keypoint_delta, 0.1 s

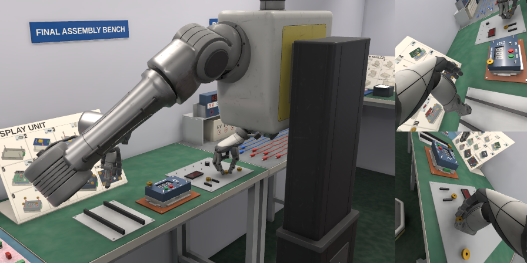R 110 589 1464, 0 100 1, -100 0 -6, 11, tips 16 37 134, 25 64 135, 7 65 135, -11 45 62. L -274 509 1204, 0 100 0, -3 0 -100, 84, tips 11 -1 133, 26 -101 135, 7 -101 135, -11 -43 71. Base. Camera 1418, 0 28 96, 100 0 0

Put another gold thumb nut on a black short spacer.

R486480484488500498510500500t501511497i499495498m500494498r500500499 L500500500500500495500500504t500500500i500500500m500500500r500500500 B500500500
